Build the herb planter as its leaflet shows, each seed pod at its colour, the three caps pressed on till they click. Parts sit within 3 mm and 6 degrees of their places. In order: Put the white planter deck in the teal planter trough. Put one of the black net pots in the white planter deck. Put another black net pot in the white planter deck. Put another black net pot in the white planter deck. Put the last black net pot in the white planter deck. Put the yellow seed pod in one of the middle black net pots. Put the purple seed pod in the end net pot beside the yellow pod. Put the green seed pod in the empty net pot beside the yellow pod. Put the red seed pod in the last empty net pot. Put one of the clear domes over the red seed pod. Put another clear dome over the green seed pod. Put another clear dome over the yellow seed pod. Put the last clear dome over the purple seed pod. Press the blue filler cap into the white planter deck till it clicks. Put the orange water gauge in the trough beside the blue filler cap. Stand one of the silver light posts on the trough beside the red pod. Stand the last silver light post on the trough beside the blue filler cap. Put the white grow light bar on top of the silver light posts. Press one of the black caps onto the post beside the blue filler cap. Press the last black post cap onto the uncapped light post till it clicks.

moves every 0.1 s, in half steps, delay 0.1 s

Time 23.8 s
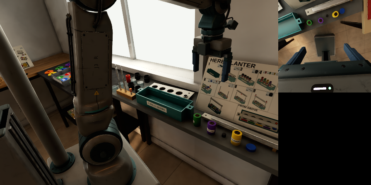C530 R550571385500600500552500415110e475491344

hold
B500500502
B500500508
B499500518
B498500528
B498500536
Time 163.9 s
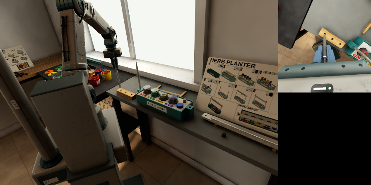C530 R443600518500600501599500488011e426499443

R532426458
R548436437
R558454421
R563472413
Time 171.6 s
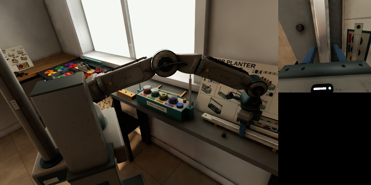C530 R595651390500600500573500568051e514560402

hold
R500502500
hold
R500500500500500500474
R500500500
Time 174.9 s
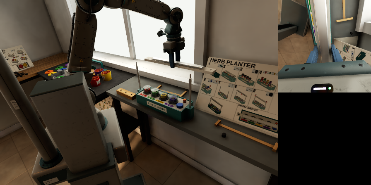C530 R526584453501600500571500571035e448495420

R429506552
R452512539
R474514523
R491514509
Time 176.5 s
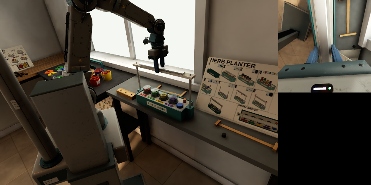C530 R512595463501600500570500572035e446494422

hold
R500500500500500500510
hold
hold
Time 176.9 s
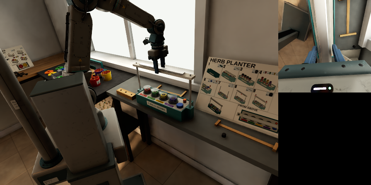C530 R512595463501600500570500572045e446494423

hold
R500492500
R498476500
R509464489
R531458469
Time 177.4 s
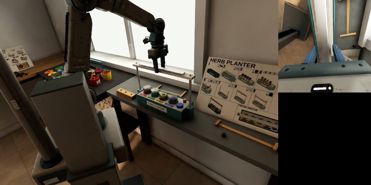C530 R512592463501600500570500572045e445494421

R551466446
R565478431
R570490422500500500497
R572496418
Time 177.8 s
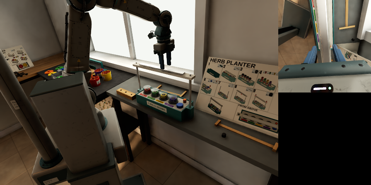C530 R522586453501600500570500572045e447494419

R572498416
R570500416
R570502416
R570504416
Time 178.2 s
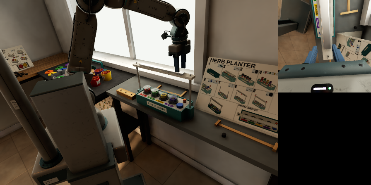C530 R539586433500600500570500572042e458498418

R568508416500500500497
R568514416500500500497
R566524419
R564536421
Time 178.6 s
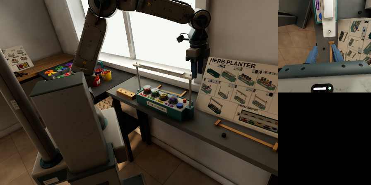C530 R553588416500600500570500572039e471504415

R559550427
R553566434
R546578443498500498497
R537588454
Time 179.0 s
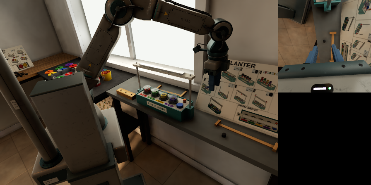C530 R564598402500600500570500572039e481511412

R530594465
R525600471
R518604478e546552495
R512606483e544554497
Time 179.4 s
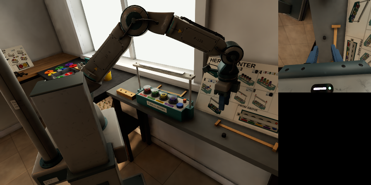C530 R572621393500600500570500572036e495524408

R509602489500502500497e540552496
R505596493e536550494
R504580496e528542497
R500558500
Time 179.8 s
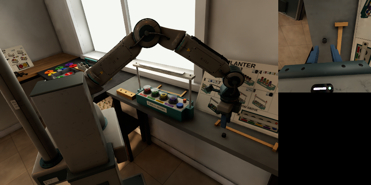C530 R573642391499600500570501571033e503535408

R500532502
R500512500
hold
hold
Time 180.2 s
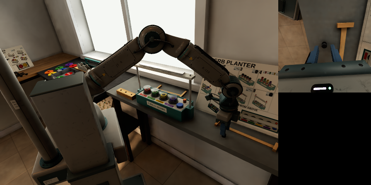C530 R573648391500600500570500571033e504537408

hold
R498508500
R498516500
R500524500
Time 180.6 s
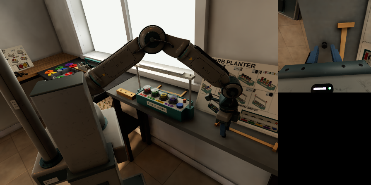C530 R573650391500600500570500571033e505538407

R500524500
R500518500
R500512500
hold
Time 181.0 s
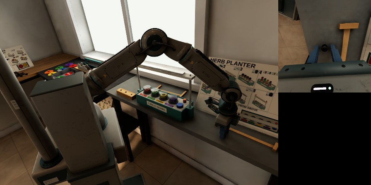C530 R573654391500600500570500571033e506540407

hold
R500498500500500500475
hold
hold
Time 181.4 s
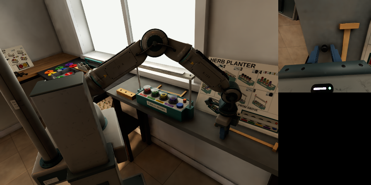C530 R573654391500600500570500571018e506540407

hold
R498498500
R498484500
R498466502
R496442504
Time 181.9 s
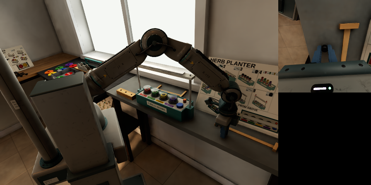C530 R573653391500600500570500571017e505539407

R493422509
R488408517
R480404524
R473406533e452442523
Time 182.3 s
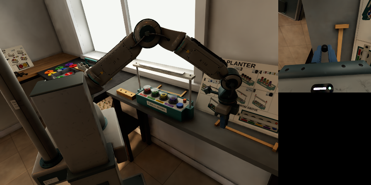C530 R572637393500600500570500571017e500530408

R470408541e450444525
R467414548e446446524
R463418552e444450522
R460422555e444452520
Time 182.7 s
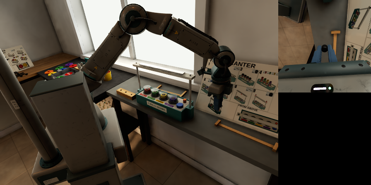C530 R565616403500600500570500571017e485515414

R460422557e444454518
R460422557e443458516
R458424557e443464512
R458422557e443466508
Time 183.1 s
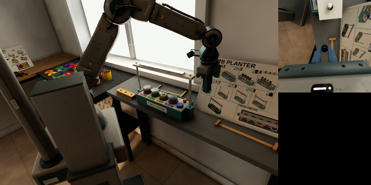C530 R557601413500600499570500571017e476507417

R460424555e447470508
R461432554
R463444550
R472470537
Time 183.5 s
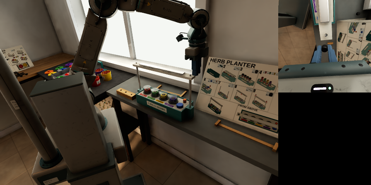C530 R549585425500600499570500571017e464501419

R484492522
R495504511
R498502504502500500500
hold
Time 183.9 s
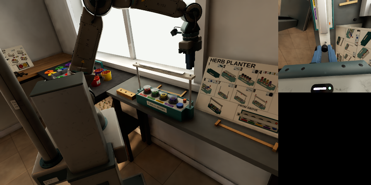C530 R545582431500600500570500571017e460499419

hold
R502510500
R502520500
R502526500498500500500
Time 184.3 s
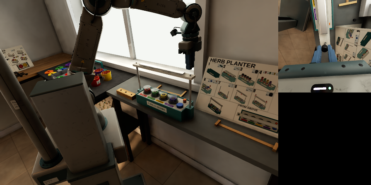C530 R545583430500600500570500571017e461499419

R500526500
R500524500
R500520500500500498500
R500518500
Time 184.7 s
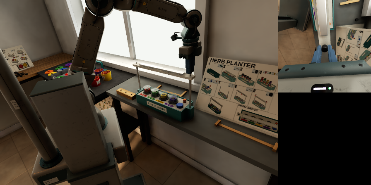C530 R545588430500600499570500571017e462500420

R500516500
R500514500
R500514500
R500516500
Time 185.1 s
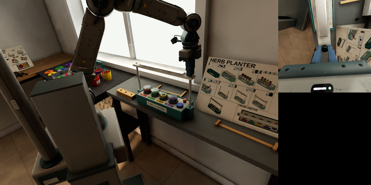C530 R545590430501600499570500571017e463500420

hold
hold
hold
R500506500
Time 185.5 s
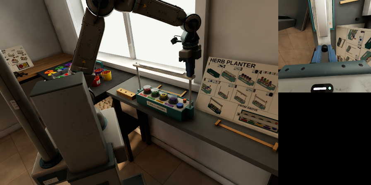C530 R545591430501600499570499571017e463500420

R500500500500500502511
hold
R498498500
hold
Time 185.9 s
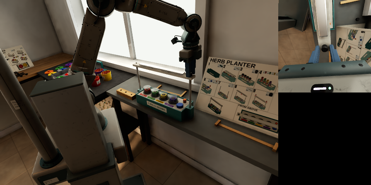C530 R545591430501600500570500571028e463501420

R500496500
R500484500
R499472508498498498500
R500470536495494492500
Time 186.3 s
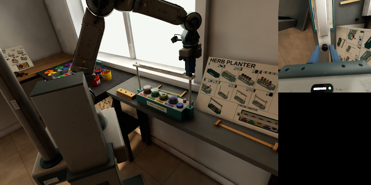C530 R545588430501600499570500571028e462500420

R503476568493490489500
R520486590492486485500
R536496597490486485500
R546504596490486483500
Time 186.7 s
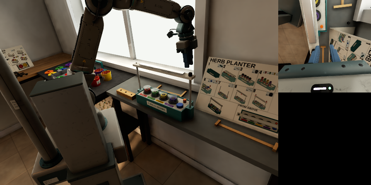C530 R547584445510599495564498577028e460500424

R552512591490484483500
R551530581490484483500
R552552571490484481500
R546574557492484481500
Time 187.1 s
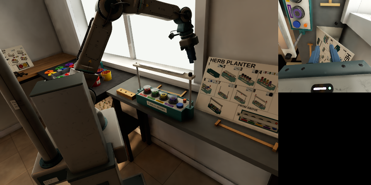C530 R558589464522597489555497584028e466507435

R539586546492484481500
R534594533490486481500
R531598525490486481500
R528600519490484481500
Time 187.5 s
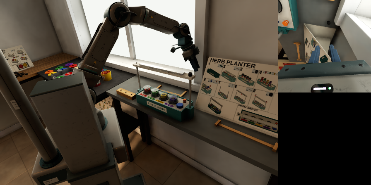C530 R566607473536592486545496589028e471517446

R524600516490484481500
R521602512490484481500
R521602508490486481500e503566562
R519598504492486483500e498570561
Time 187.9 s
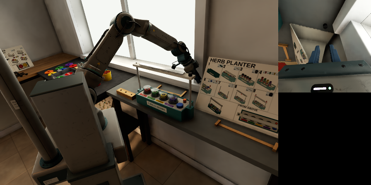C530 R571628477550585484533498594028e473528457

R515586504492486485500
R510564501495490488500
R506542499497494492500
R502520498
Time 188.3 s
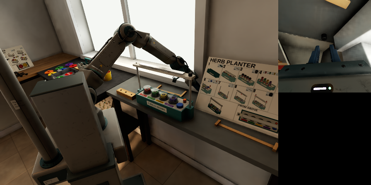C530 R574644478559579485525499597028e473541468

hold
R500500498
hold
R500502500
R500508500498500500500
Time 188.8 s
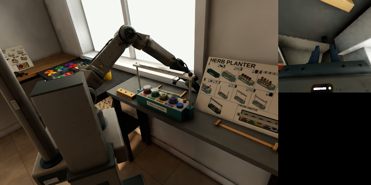C530 R574646477560579485525499597028e473544469

R500516502
R500522502
R500522502500500502500
R502518500
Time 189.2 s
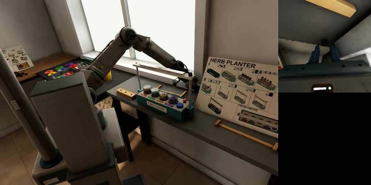C530 R575650478559579484525501597028e474547470

R502512500
hold
hold
R500500500500500500481
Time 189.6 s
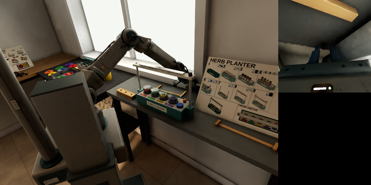C530 R575652478559579485525501597028e475548470

hold
hold
hold
R498498498
R492486501
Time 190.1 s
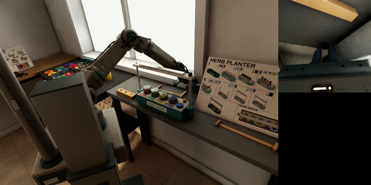C530 R575652477559579484525501597017e475548470

R484468504
R469446507
R453432511
R441422514
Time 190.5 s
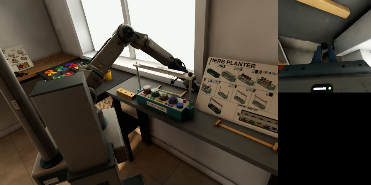C530 R570644479559579485524500597017e471542470

R435418515
R431418513500502500500
R429420514
R425424516e422442486
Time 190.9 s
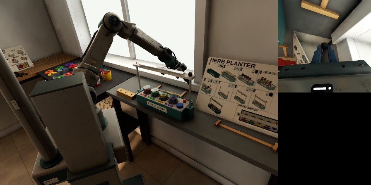C530 R556626482559579485525500597017e457528468

R423426516
R419430517
R419432515
R415436515
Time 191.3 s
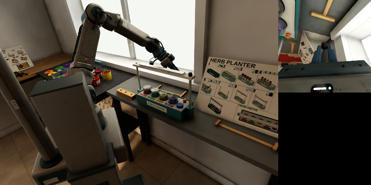C530 R537609485559579485525500597017e437513462

R413440517
R411444517
R409446516
R407448516
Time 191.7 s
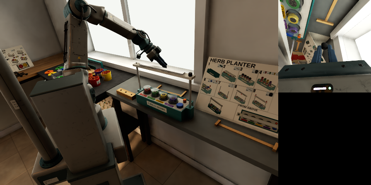C530 R521598488559579485525500597017e427506455

R405450518e445474454
R405454518e449476453
R403454518
R403454518
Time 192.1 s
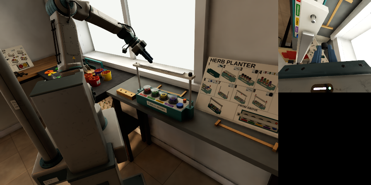C530 R498587492560579485525500597017e414498442

R405456516
R407464518
R415474517
R439492512
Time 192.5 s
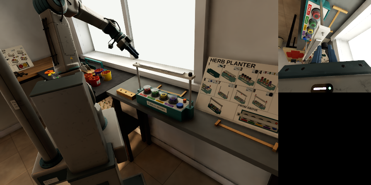C530 R481579495560579485525500597017e410495434

R467506508
R486510503
hold
hold
